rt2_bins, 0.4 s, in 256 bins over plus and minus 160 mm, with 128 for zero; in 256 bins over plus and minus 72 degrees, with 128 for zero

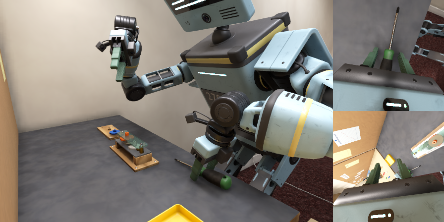R 527 14 284, 34 63 -70, -33 -61 -72, 46. L 358 221 15, 9 -36 -93, -97 -24 0, 56. Base. Camera 658 641 322, -41 -88 -25, -91 42 -2

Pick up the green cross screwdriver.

0 128 128 128 128 128 128 148 127 128 128 128 128 128 216 128 128 128
